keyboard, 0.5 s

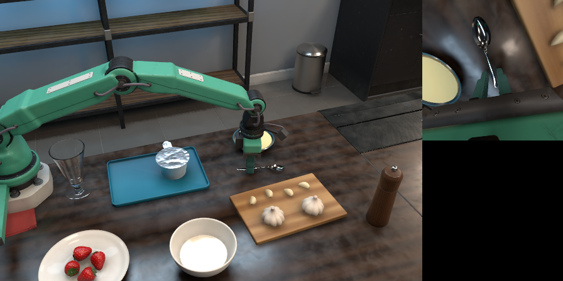R 109 790 918, 0 100 0, -4 0 -100, 20. Camera 803, 0 60 80, 100 1 0

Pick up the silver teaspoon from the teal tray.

> d15 r4 s2 i3 e1 l23
